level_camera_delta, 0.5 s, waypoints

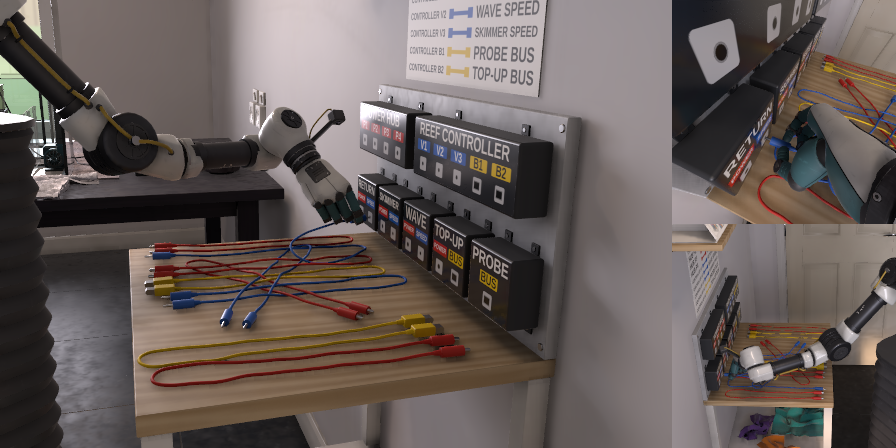R 40 327 1223, 45 88 17, 36 0 -93, 0, tips 18 38 106, 19 60 108, 6 45 63, -10 43 56, -22 42 51. Base. Camera 373, 0 26 97, 100 -1 0

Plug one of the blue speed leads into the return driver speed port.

R514497506500500500500t504524482i505478484m500499501r500500500l501499500 B500500500
